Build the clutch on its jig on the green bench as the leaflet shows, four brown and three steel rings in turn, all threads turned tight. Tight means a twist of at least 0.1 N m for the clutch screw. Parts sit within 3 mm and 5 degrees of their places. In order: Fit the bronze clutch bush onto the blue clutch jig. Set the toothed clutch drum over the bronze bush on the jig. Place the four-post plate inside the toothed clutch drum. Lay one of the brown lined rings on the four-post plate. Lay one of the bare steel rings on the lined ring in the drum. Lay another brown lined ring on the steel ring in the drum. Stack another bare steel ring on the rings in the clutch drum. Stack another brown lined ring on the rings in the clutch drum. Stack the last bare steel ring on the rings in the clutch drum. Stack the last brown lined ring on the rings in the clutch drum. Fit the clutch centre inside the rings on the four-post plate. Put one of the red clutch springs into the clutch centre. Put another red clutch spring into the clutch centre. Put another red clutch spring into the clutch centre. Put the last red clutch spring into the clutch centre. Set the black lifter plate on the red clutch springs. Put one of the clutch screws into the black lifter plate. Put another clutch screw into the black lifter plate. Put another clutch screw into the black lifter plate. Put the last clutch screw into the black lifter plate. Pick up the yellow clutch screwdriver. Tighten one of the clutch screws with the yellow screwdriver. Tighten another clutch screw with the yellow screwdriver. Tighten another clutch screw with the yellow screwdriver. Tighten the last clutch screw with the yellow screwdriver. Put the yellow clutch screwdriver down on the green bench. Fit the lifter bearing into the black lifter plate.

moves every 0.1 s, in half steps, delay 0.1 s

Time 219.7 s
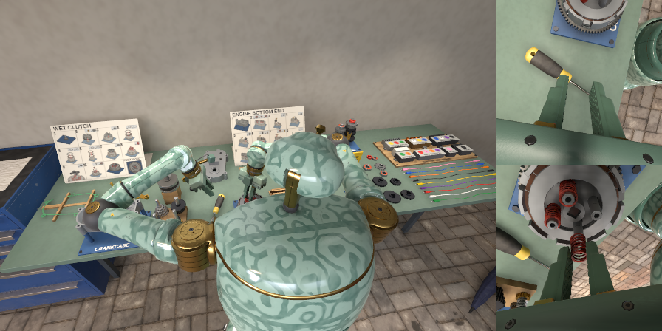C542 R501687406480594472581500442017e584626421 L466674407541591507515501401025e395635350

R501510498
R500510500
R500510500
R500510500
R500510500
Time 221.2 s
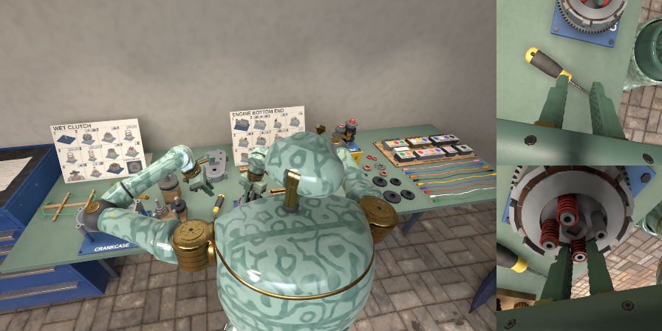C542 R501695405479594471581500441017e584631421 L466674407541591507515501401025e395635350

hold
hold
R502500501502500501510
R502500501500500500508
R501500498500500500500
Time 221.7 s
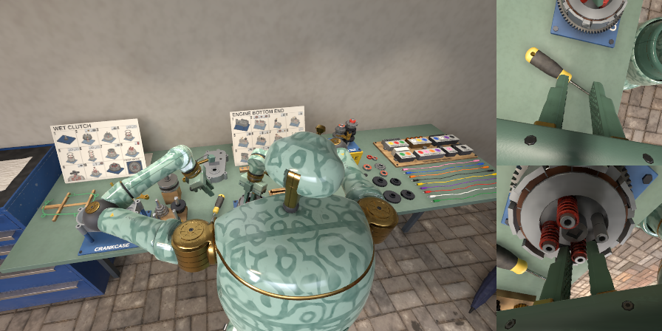C542 R501696405479594472581501441027e584631421 L466674407541591507515501401025e395635350

hold
R501486498
R501464498500502500500
R518450507500516500500
R546450520500538500500
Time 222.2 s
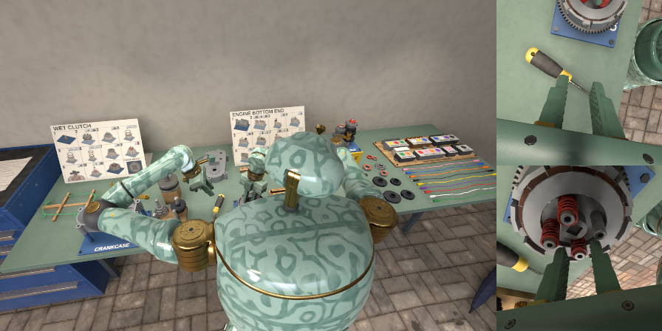C542 R501693405479594472581500441025e585630421 L466674407541591507515501401025e395635350

R572458532502558501500
R583464538502566501500
R586470538500568500509
R586470538499568502500
R586470538499568502500
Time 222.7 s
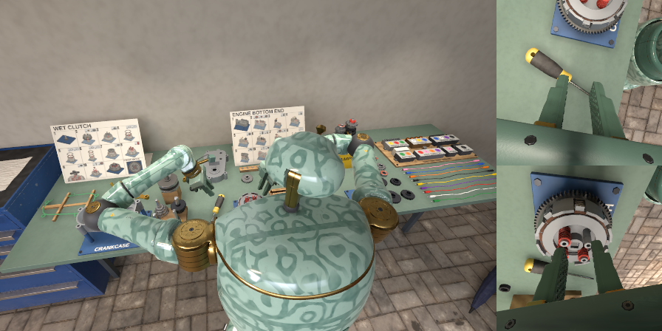C542 R518683414468594486544501410034e608624418 L466674407541591507515501401025e395635350

R587470539500570500500
R589472541500570500500
R590472539500568500500e577484452
R590470539498568499500
R590470539498570499500
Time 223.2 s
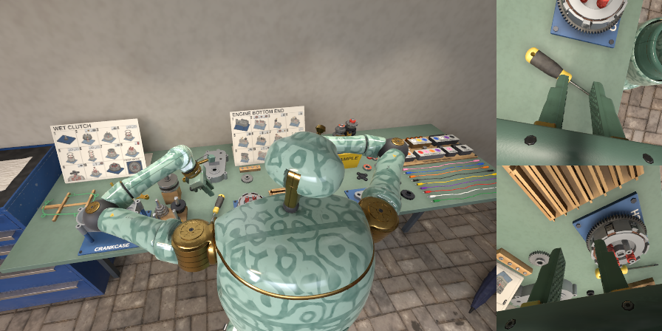C542 R540675424465593507484501401034e632621408 L466674407541591507515500401025e395635350

R590472539500568500500
R591472538500568500500
R593470536500568500500
R594470537498570499500
R594472537498570499500
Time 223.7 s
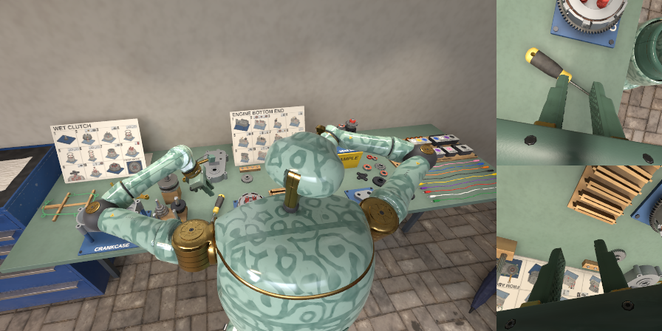C542 R564668435475593525429500429034e646620395 L466674407541591507515501401025e395635350

R594472537498570499500
R593472536500568500500
R594472535500568500500e512488476
R595472533498570499500
R595470533498570499500
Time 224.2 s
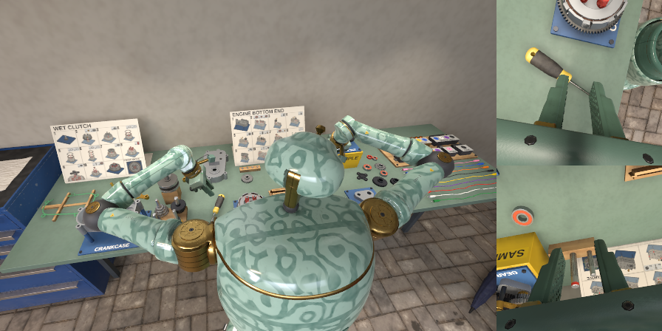C542 R588661444493594534401499483034e653619386 L466674407541591507515501401025e395635350

R594470535498568499500
R594470535500568497500
R592472530500568497500
R592472530500570500500
R592472530500570500500
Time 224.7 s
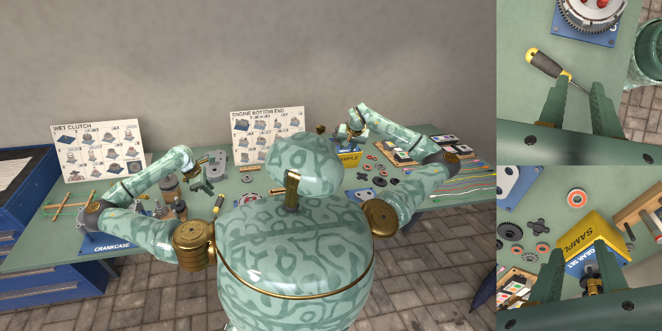C542 R612653453515594531410500544034e653617384 L466674407541591507515501401025e395635350

R592470530498568499500
R580472526498560499500
R563480519500548497500
R539486512500530497500
R516492506501514498500
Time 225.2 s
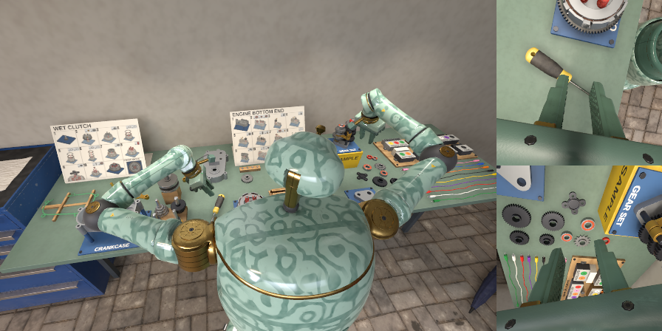C542 R634647461528594518447500585034e650613387 L466674407541591507515501401025e395635350

hold
hold
hold
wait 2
B501502505
B503505514
